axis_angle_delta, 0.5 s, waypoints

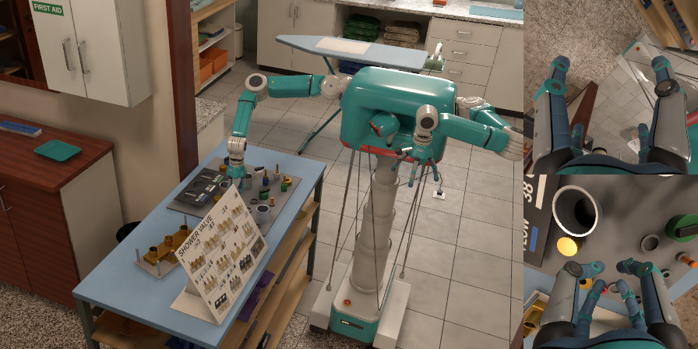R 374 -557 99, 0 -1 -100, 26 97 -1, 26, tips 0 -20 123, 20 0 123, 0 20 123, -20 0 123. L 396 140 391, 0 0 -100, 0 -100 0, 126, tips 0 73 123, 73 0 123, 0 -73 123, -73 0 123. Base. Camera 1960 231 1348, -77 -33 -55, -40 91 2

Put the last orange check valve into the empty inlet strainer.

right position: -6.9 13.6 -2.0; rotation: 0.94 0.32 -0.09 0.3; gripper: 2.6; thumb: 0.0 0.0 0.0; index: 0.0 0.0 0.0; middle: 0.0 0.0 0.0; ring: 0.0 0.0 0.0
left position: 0.0 0.0 0.0
base: 0.0 0.0 0.0
